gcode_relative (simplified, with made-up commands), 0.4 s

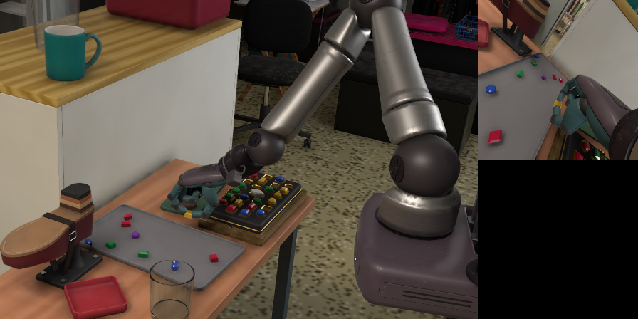R 506 -136 834, 18 -2 -98, 98 -8 18, 4, tips 18 32 107, 18 59 108, 7 44 66, -10 41 59, -21 40 53. Camera 209 1179 1584, 14 -90 -41, -98 -18 8

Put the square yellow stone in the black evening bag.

G91 G1 X-78.4 Y-52.0 Z12.5 A-0.2 B0.4 C-5.3 S0.0
M100 (middle) 0.0 0.0 -1.4
M100 (ring) 0.1 0.2 -1.2
M100 (little) -0.1 1.1 -0.9
